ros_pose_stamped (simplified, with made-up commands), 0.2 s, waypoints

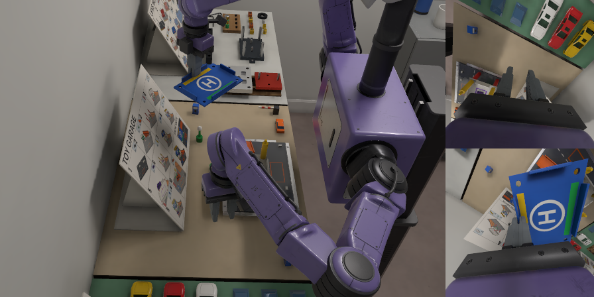R 490 -182 308, 1 -1 -100, -77 64 -1, 3. L 399 241 203, 0 0 -100, 96 28 0, 30. Base. Camera 438 909 1058, -3 -72 -69, -100 -1 6
right_pose: {position: {x: 0.4902, y: -0.1820, z: 0.3080}, orientation: {x: -0.425, y: 0.905, z: -0.006, w: 0.002}}
right_gripper: {position: 0.0031}
left_pose: {position: {x: 0.3989, y: 0.2406, z: 0.2031}, orientation: {x: -0.602, y: -0.799, z: -0.001, w: 0.002}}
left_gripper: {position: 0.0295}
base: {forward: 0.0000, left: 0.0000, turn_left: 0.000}

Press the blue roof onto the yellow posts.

right_pose: {position: {x: 0.4494, y: -0.1226, z: 0.2880}, orientation: {x: -0.529, y: 0.849, z: -0.001, w: 0.001}}
right_gripper: {position: 0.0004}
left_pose: {position: {x: 0.3990, y: 0.2413, z: 0.2024}, orientation: {x: -0.602, y: -0.799, z: -0.001, w: 0.001}}
base: {forward: 0.0006, left: 0.0000, turn_left: 0.001}
